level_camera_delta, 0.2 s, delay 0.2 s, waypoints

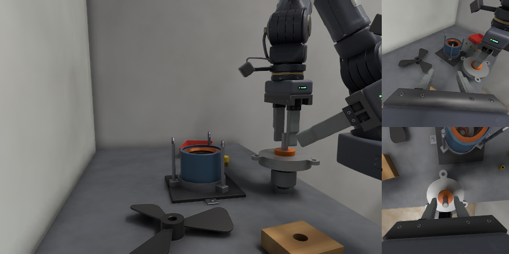R 199 116 582, 1 100 0, -19 0 98, 42. L 187 78 420, -64 53 55, 65 0 76, 56. Base. Camera 235, 0 15 99, 100 1 0

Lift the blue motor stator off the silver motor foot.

R450466510500500500562 L500500500500500500499
